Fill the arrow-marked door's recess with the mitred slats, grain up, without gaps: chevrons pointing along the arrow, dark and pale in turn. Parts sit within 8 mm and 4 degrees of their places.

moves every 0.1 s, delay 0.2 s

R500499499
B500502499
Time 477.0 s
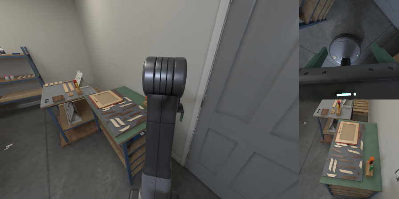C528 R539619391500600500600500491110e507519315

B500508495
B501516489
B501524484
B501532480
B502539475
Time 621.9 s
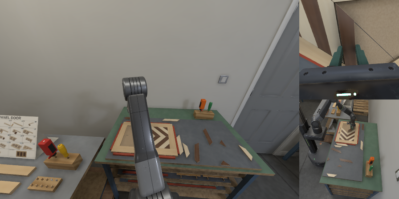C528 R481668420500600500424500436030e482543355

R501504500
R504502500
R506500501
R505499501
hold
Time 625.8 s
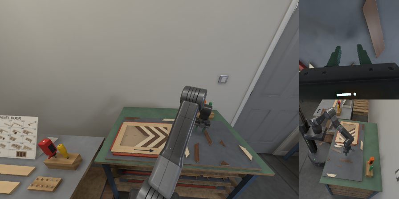C528 R612666405499600500594501465039e554559354

R520502498500490499500
R508501499501495499500
hold
hold
R499499499
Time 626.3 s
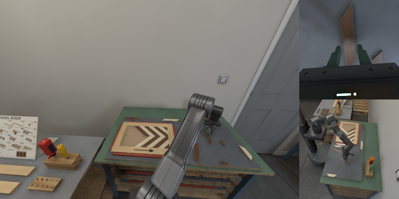C528 R625668404500600500599500486039e560564354

hold
hold
hold
R498498500
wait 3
R499507499
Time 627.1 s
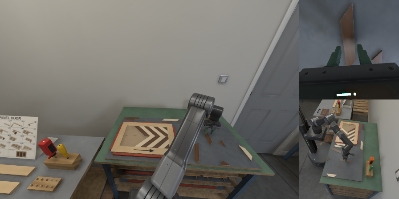C528 R624668404500600500599500486039e560564354

R498515499
R498516499
R499511500
R500506499500500500500
R499503499
R499501499
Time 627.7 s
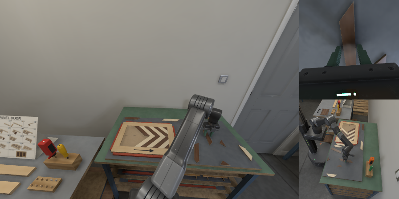C528 R624674404500600500599500486039e561567356

hold
hold
hold
R499499499500500500461
hold
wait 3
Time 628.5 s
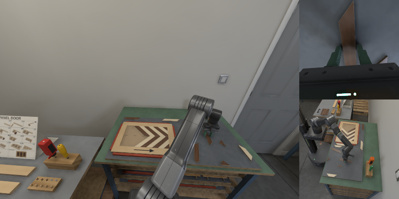C528 R624675404500600500599500486031e561568356

hold
R499493499
R499484499
R493478499500501500500
R483476498500502500500
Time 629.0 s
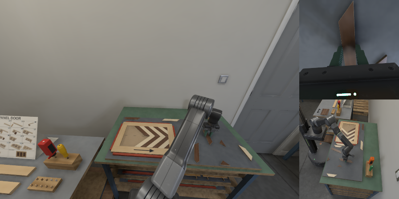C528 R624671404500600500599500486030e561566355

R468480496499504500500
R454486494499507500500
R442492494499508500500
R436496493500509500500
R433498492500509500500
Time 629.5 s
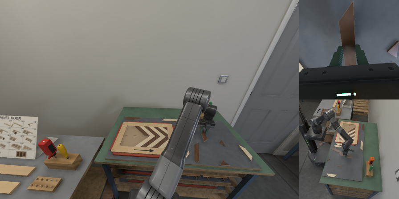C528 R602664402500600499597500475030e548552352

R433499492499509501500
R433499492499510501500
R433499492499510501500
R433499492500509501500
R433499492500509501500
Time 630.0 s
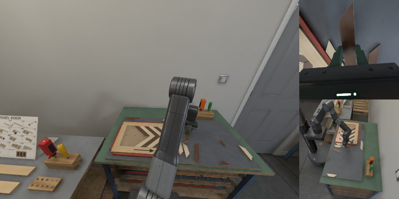C528 R566664399499600498591500458030e529540348

R433499492499510501500
R433499492499510501500
R433499493500509501500
R433499493500509501500
R433499493499509501500
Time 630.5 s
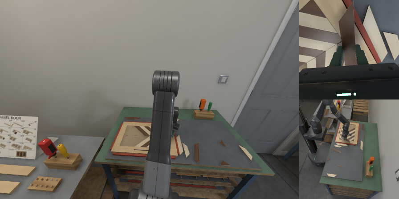C528 R534664396499600498583500444030e510533344

R433499493499509501500
R433501493500510501500
R433503492500510501500
R437504493500509501500
R445505494500507501500
